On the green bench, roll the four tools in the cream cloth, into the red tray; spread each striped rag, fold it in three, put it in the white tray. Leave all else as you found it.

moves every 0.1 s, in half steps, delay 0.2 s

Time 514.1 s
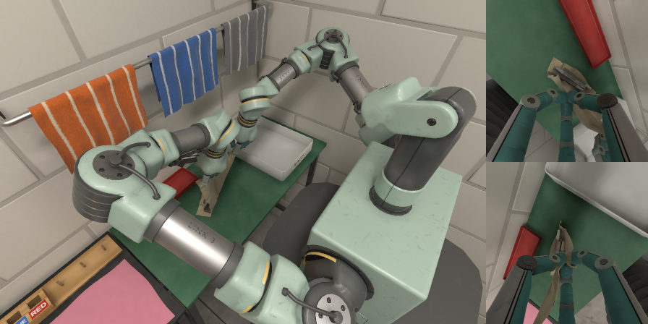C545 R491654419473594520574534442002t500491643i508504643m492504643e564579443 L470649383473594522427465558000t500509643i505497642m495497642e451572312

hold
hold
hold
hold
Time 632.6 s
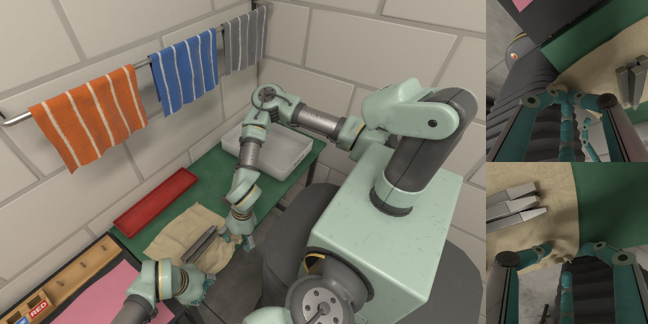C545 R493695354491600499599509512054t500465647i530517646m470517647e519607416 L469693318527593526423504564000t500509644i505497642m495497641e445611238

R503504499
R503504499
hold
R502502501499500502500
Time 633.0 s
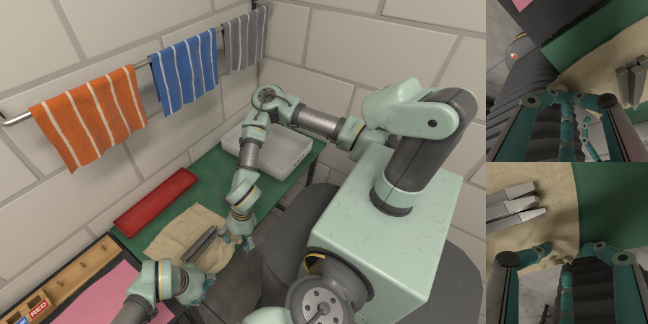C545 R493696354491600499599509512054t500465647i530517646m470517647e519607415 L469693318527593526423504564000t500509644i505497642m495497641e445611238

R503504499
R502498501500500500500
Ri500500501
hold
hold
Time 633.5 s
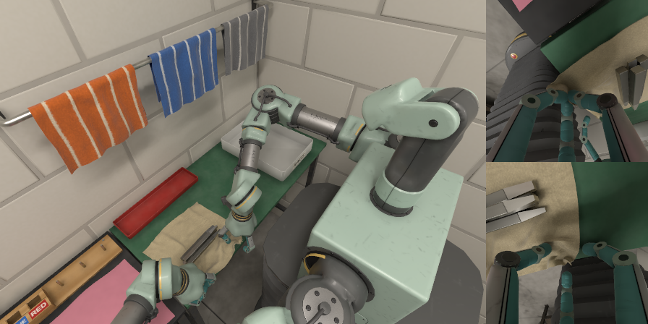C545 R493696354491600499599509512054t500465647i530517646m470517647e518607415 L469693318527593526423504564000t500509644i505497642m495497641e445611238

R504498500
Ri500500501
Rt500502500i499499501m501499500
R503498499497500501500t500503499i496498499m504498499
Rt500507498i492496497m509495497
Rt500512497i485492495m515492495
R504498502t500515496i482490493m518490493
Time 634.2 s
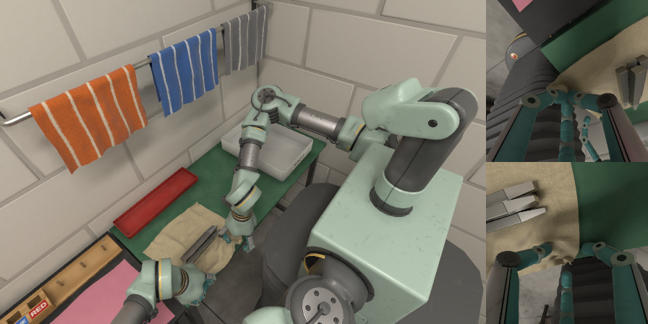C545 R493696354491600499599509512049t500467646i528516647m472516646e519608416 L469693318527593526423504564000t500509644i505497642m495497641e445611238

Rt500509498i489494497m510494497
Rt500505499i495497499
Rt500500502i502501503m498501503
hold
